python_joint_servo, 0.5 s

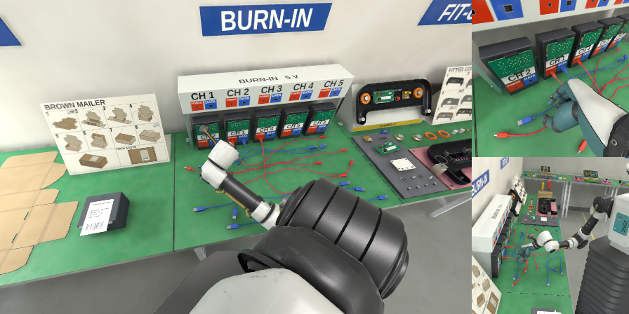R joints -2 21 111 -11 -82 105, 440 -401 88, 51 15 -85, 6 -99 -14, 13, tips 15 27 124, 15 66 125, 7 43 74, -10 40 66, -21 39 60. Torso joints 370. Base. Head -49 49. Camera 53 -63 688, 42 -49 -76, -75 -66 2
arm.servo_j([-0.040, 0.367, 1.941, -0.190, -1.423, 1.827])
arm.gripper.move(0.013)
arm.move_thumb(0.015, 0.027, 0.124)
arm.move_index(0.015, 0.066, 0.125)
arm.move_middle(0.007, 0.043, 0.074)
arm.move_ring(-0.010, 0.040, 0.066)
arm.move_little(-0.021, 0.039, 0.060)
torso.move(0.370)
base.move(0.000, 0.000, 0.000)
head.move(-0.851, 0.848)

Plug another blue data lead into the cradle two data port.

arm.servo_j([-0.102, 0.447, 1.942, -0.035, -1.166, 1.662])
arm.gripper.move(0.012)
arm.move_thumb(0.014, 0.027, 0.124)
arm.move_middle(0.006, 0.043, 0.074)
arm.move_ring(-0.010, 0.040, 0.065)
